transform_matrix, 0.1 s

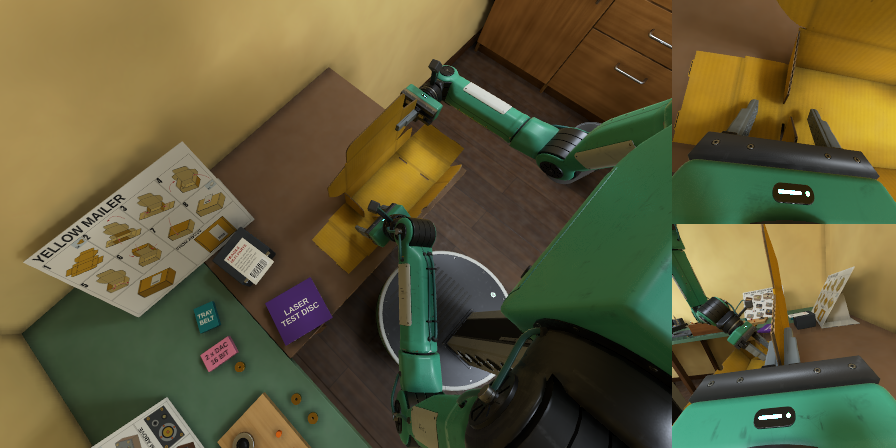R 527 -158 965, -2 99 13, 100 2 1, 3. L 428 53 835, 62 0 -79, 0 -100 1, 74. Base. Camera 267 288 1694, 24 -18 -95, -72 -70 -6
right matrix: -0.005 1.000 -0.018 0.527 -0.133 0.017 0.991 -0.158 0.991 0.007 0.133 0.965; gripper: 0.003
left matrix: 0.787 0.003 0.618 0.428 0.007 -1.000 -0.003 0.053 0.617 0.007 -0.787 0.835; gripper: 0.074
base: 0.000 0.000 0.000

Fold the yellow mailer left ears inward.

right matrix: 0.002 1.000 -0.018 0.528 -0.129 0.018 0.991 -0.159 0.992 0.000 0.129 0.962; gripper: 0.000
left matrix: 0.783 0.004 0.622 0.452 0.004 -1.000 0.000 0.052 0.622 0.002 -0.783 0.824
